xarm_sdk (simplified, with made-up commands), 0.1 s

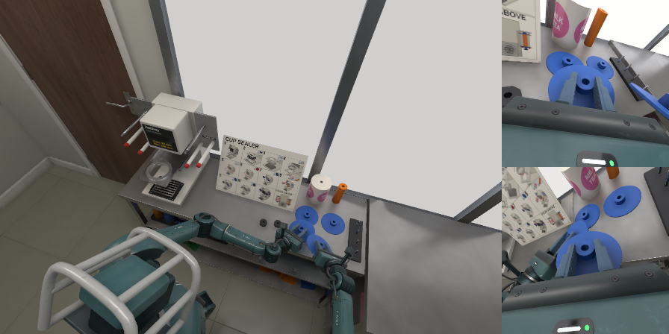R 650 -64 115, 47 70 -54, 63 -69 -36, 31. L 662 51 60, 94 11 -31, 18 -97 19, 29. Base. Camera 162 -208 1077, 40 51 -76, 81 -59 3
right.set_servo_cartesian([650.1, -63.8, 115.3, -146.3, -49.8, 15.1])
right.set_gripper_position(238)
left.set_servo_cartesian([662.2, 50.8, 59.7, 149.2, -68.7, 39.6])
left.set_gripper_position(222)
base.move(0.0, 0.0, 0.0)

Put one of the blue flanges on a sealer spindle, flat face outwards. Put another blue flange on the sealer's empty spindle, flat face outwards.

right.set_servo_cartesian([619.6, -57.4, 143.0, -139.2, -41.5, 14.1])
right.set_gripper_position(0)
left.set_servo_cartesian([670.0, 68.6, 75.0, 128.1, -64.0, 57.5])
left.set_gripper_position(0)
base.move(-0.1, 0.0, 0.0)
